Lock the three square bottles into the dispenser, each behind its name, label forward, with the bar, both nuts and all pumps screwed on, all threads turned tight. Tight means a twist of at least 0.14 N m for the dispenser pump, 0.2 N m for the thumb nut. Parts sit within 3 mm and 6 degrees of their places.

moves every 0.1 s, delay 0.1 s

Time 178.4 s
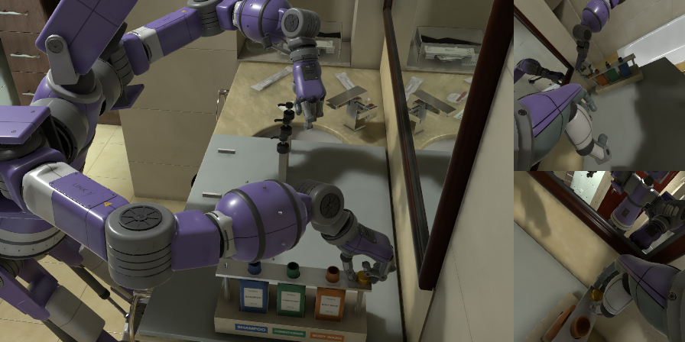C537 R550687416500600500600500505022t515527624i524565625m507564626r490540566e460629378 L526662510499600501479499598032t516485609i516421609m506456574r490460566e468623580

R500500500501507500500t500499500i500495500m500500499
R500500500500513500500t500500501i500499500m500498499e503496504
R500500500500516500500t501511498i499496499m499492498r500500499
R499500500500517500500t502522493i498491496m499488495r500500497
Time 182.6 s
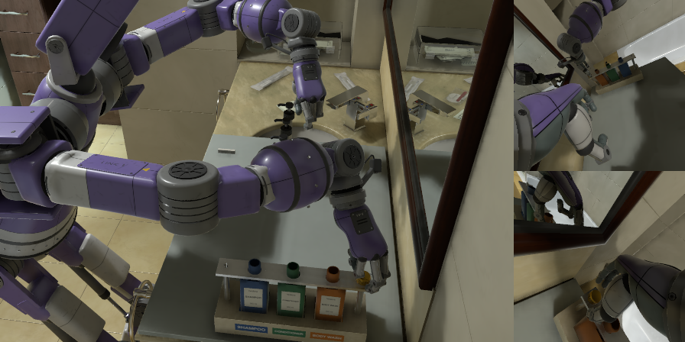C537 R550682416500600500538500408050t515514624i523580625m506579625r490540566e474625402 L526661510499600501479499598032t516485609i516421609m506456574r490460566e468623580

R501484499
hold
R500498500500500499500
hold
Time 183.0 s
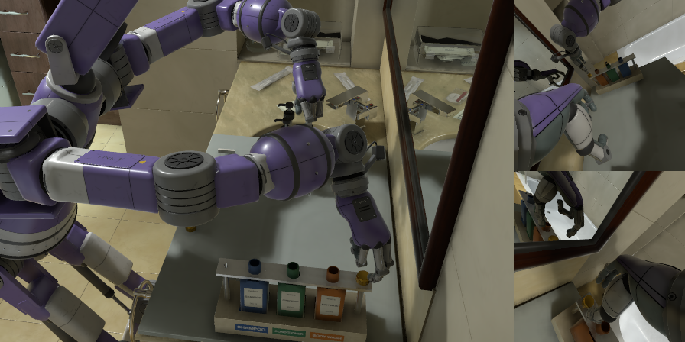C537 R550677416500600501538500408050t515514624i523580625m506579625r490540566e474623402 L526662510499600501479499598032t516485609i516421609m506456574r490460566e468623580

hold
hold
B499501496
B497503483
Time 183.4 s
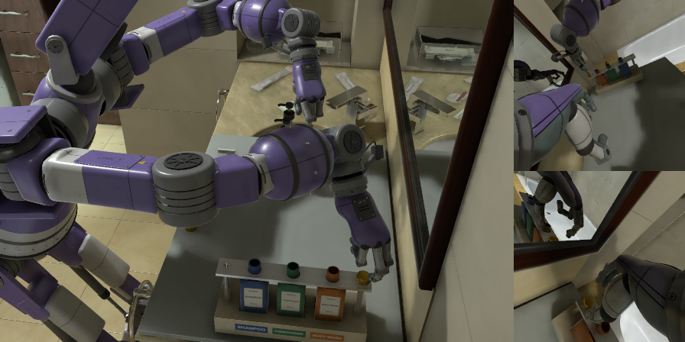C537 R549677415501600501538500407050t515514624i523580625m506579625r490540566e473623401 L526662510499600501479499598032t516485609i516421609m506456574r490460566e468623580

B493507465
B490510449
B489512440
B488512437
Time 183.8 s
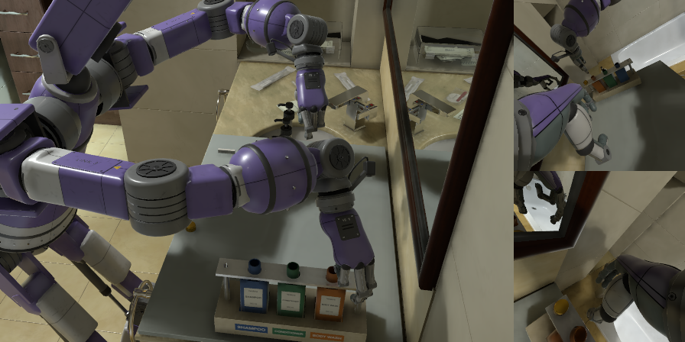C537 R536677398501600500525500403050t515514624i523580625m506579625r490540566e459623395 L526661496500600501493499600032t516485609i516421609m506456574r490460566e478623573

B489512442
B491510450
B494507466
B497503484
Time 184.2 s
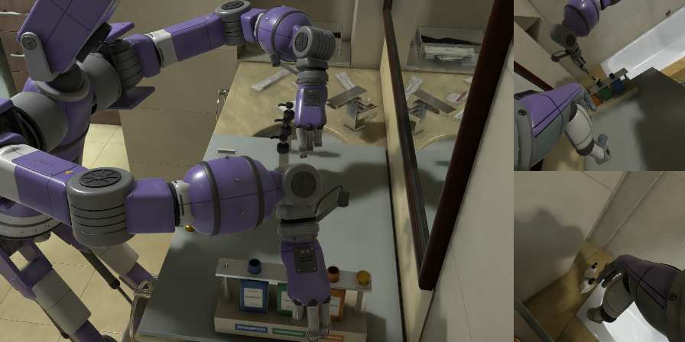C537 R520677383501600500510500401050t515514624i523580625m506579625r490540566e443623391 L524661481500600501508499600032t516485609i516421609m506456574r490460566e488623564

hold
hold
hold
hold
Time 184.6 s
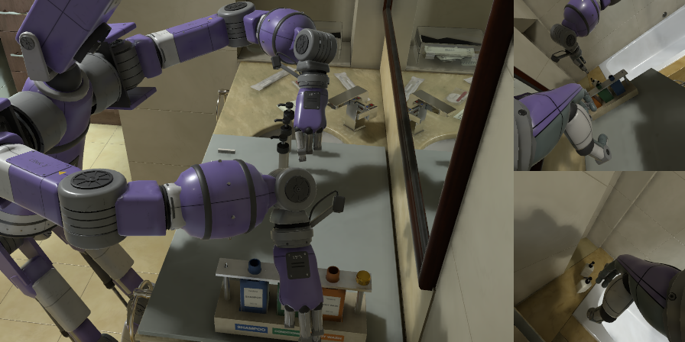C537 R519677382501600500510500400050t515514624i523580625m506579625r490540566e442623391 L524662480500600501508499600032t516485609i516421609m506456574r490460566e488623563

hold
R495498509500495500500t500497500i500503500m500503500
R489497519500490500500
R484497526500485500500
R482498530500483500500
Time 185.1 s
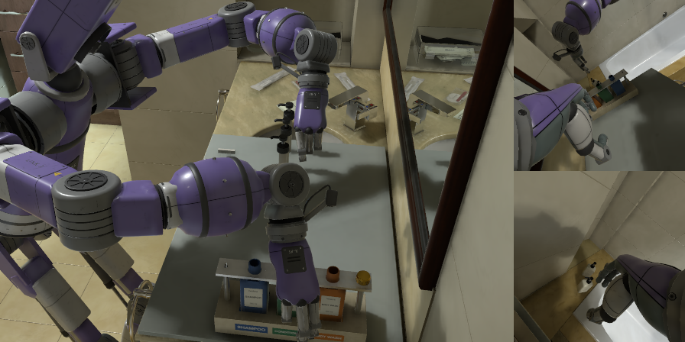C537 R516676387501600500520500402055t515512624i523582625m506582625r490540566e438622386 L524662480500600501508499600032t516485609i516421609m506456574r490460566e488623563

R482499532500482500500
R482499533500481501500e489493490
R481500533501481501500e489492491
R480500534501481501500
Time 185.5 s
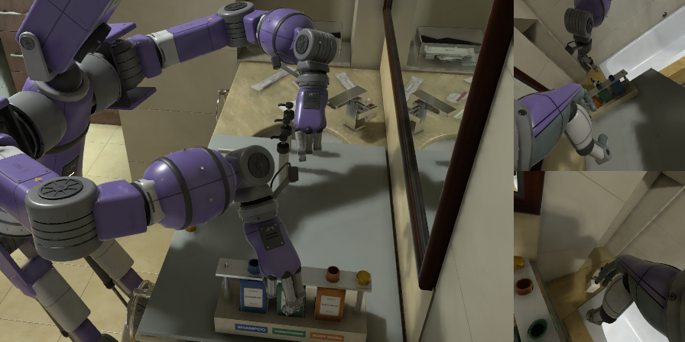C537 R508676401501600500546499411055t515512624i523582625m506582625r490540566e433619381 L524662480500600501508499600032t516485609i516421609m506456574r490460566e488623563

R481500532500481500500
R481501533500481501500
R482500533501481501500
R481500534501481501500
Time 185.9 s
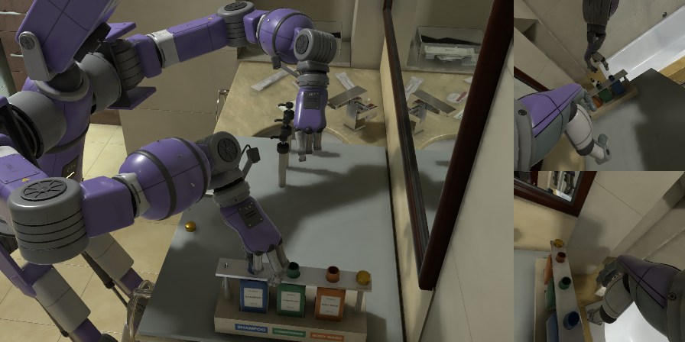C537 R500676415501600500569499427055t515512624i523582625m506582625r490540566e430619379 L524662480500600501508499600032t516485609i516421609m506456574r490460566e488623563

R481500533500481500500e498496498
R481500533500481500500e499495500
R481500533500481501500
R482500533501481501500
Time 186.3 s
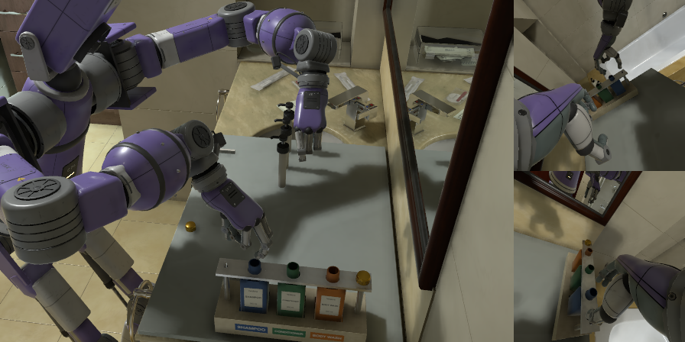C537 R492676430501600500586499449055t515512624i523582625m506582625r490540566e430617379 L524661480500600501508499600032t516485609i516421609m506456574r490460566e488623563

R481500533501481500500
R481500533500481500500
R481500533500481500500e506497506
R481500534500481501500e507496506
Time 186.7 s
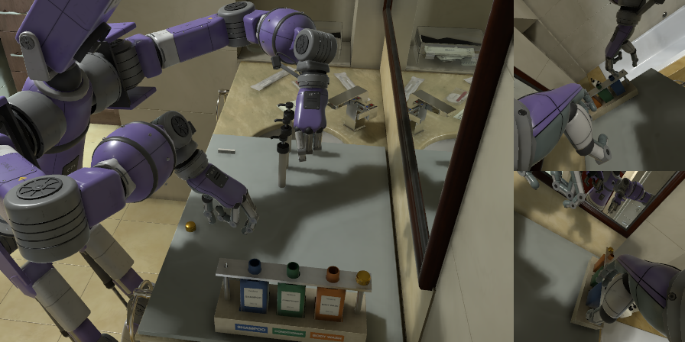C537 R484676444501600500597499475055t515512624i523582625m506582625r490540566e431617380 L524662480500600501508499600032t516485609i516421609m506456574r490460566e488623563

R481500534500481501500e508497509
R481501533500481500500e509499510
R481500533501481500500e508499508
R481500533501481501500e510500512
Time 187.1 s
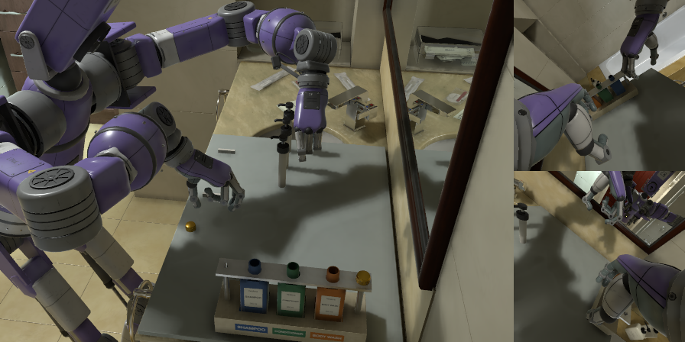C537 R476676458501600500600499503055t515512624i523582625m506582625r490540566e435616384 L524662480500600501508499600032t516485609i516421609m506456574r490460566e488623563

R481500533500481501500e511498512
R482501532500481500500
R482502531500481500500
R483505529500481500500
